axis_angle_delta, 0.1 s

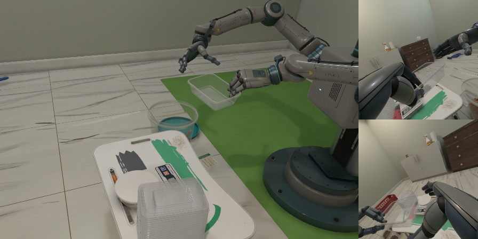R 632 -93 604, -28 86 -42, 95 31 1, 93, tips 15 -24 115, 21 119 109, 4 121 113, -12 122 109, -29 116 87. L 549 49 567, 38 -37 -85, -92 -5 -39, 0, tips 16 -42 121, 21 -57 122, 5 -50 123, -12 -51 119, -26 -70 107. Camera 902 923 1002, -16 -84 -52, -99 15 6

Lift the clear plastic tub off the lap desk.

right position: 1.1 -0.9 -2.6; rotation: 0.95 0.30 -0.03 17.1; thumb: 0.0 -0.2 0.0; index: 0.0 0.0 0.0; middle: 0.0 0.1 0.0; ring: 0.0 0.0 0.0; little: 0.0 0.0 0.0
left position: 0.2 0.0 0.0; rotation: 0.57 -0.35 -0.74 2.7; thumb: -0.2 -1.0 -0.4; index: 0.0 0.5 -0.2; middle: 0.0 0.4 -0.2; ring: 0.0 0.0 0.0; little: 0.0 0.1 0.0
